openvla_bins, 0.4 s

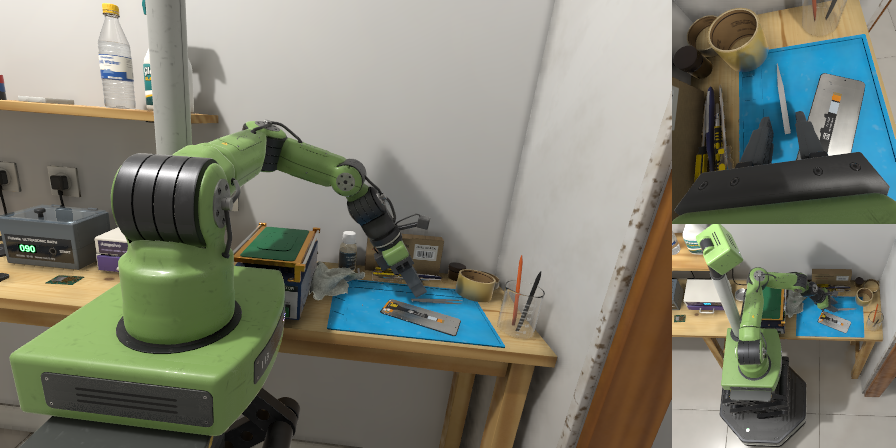R 185 141 803, 54 81 24, -2 29 -96, 33. Camera 1151, 7 -96 -29

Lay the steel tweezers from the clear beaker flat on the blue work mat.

118 81 114 129 114 174 191
